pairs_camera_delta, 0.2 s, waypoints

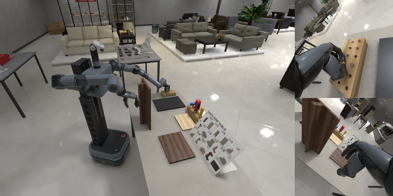R -113 50 1083, 4 83 55, 93 -23 28, 45, tips 17 16 124, 26 78 124, 6 78 124, -15 78 121. L 256 -81 1972, 1 83 56, -53 48 -70, 0, tips 17 -35 108, 25 -55 110, 6 -44 75, -13 -40 67. Base. Camera 1799, -1 -83 -56

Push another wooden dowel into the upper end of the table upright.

R: position x=+0 y=+0 z=+0 thumb thumb_x=+0 thumb_y=+0 thumb_z=+0 index index_x=+0 index_y=+0 index_z=+0 ring ring_x=+0 ring_y=+0 ring_z=+0 | L: position x=+0 y=+1 z=+0 grip=+1 thumb thumb_x=+1 thumb_y=-2 thumb_z=-2 index index_x=+0 index_y=+2 index_z=-3 middle middle_x=+0 middle_y=+0 middle_z=-3 ring ring_x=+0 ring_y=+0 ring_z=-3 | base forward=+0 left=+0 turn_left=+0.0
